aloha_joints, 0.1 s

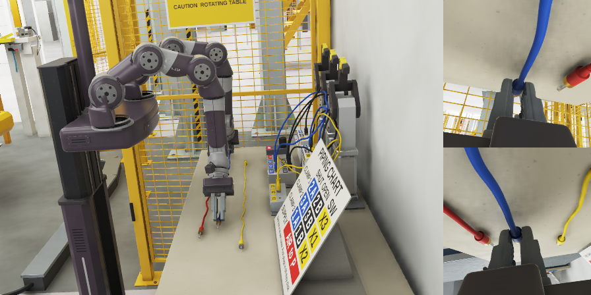R joints -14 59 38 84 -75 40 0, 374 -253 34, -1 -65 -76, 100 -2 0, 13. L joints 12 66 22 95 -107 41 7, 378 401 33, 1 64 -77, -100 -1 -1, 13. Torso joints 872. Base. Camera 521 -1586 702, -8 95 -31, 99 6 -8
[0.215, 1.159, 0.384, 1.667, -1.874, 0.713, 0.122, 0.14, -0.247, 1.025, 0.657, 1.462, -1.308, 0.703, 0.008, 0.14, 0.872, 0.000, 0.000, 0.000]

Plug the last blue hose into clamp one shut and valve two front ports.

[0.242, 1.059, 0.382, 1.728, -1.860, 0.649, 0.146, 0.00, -0.221, 0.919, 0.655, 1.540, -1.273, 0.647, -0.001, 0.00, 0.872, 0.000, 0.000, 0.000]
